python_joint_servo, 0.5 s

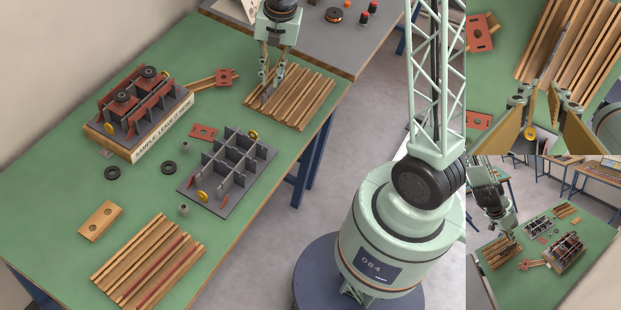R joints 107 18 127 2 35 52, -122 -530 952, 2 0 -100, -34 94 0, 19. Torso joints 21. Base. Camera 878 -60 2001, -52 -31 -80, -54 84 3
arm.servo_j([1.862, 0.322, 2.213, 0.033, 0.615, 0.908])
arm.gripper.move(0.019)
torso.move(0.021)
base.move(0.000, 0.000, 0.000)

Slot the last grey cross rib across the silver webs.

arm.servo_j([1.936, 0.373, 2.182, 0.008, 0.586, 1.178])
